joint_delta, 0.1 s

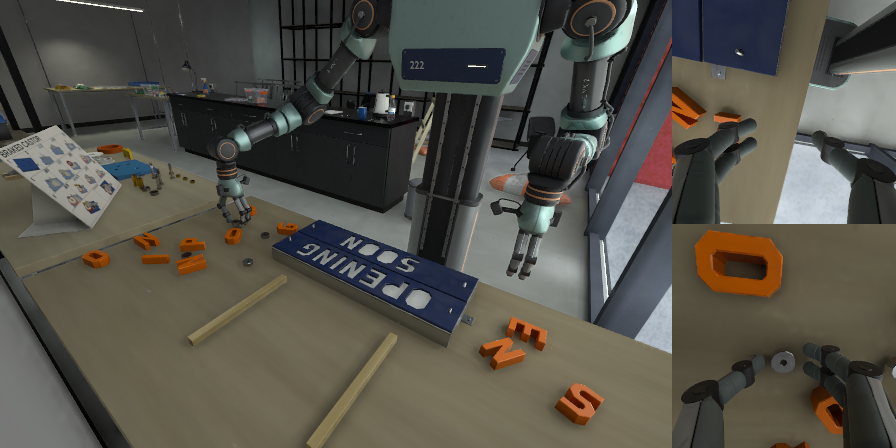R joints -3 43 72 48 -75 -113, 374 -532 18, -1 5 -100, -16 99 5, 41, tips 0 -30 145, 12 29 147, -12 29 147. L joints -38 10 136 8 -98 16, 216 258 106, 0 0 -100, -99 -14 0, 60, tips 0 39 146, 12 -38 146, -12 -38 147. Torso joints 906. Base. Camera 902 255 479, -72 -52 -46, -59 80 3

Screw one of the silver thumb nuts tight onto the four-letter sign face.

R500500500500500500494t500505500i500495500m500495500 L500500500500500500501t500500500i500499500m500500500 B500500500
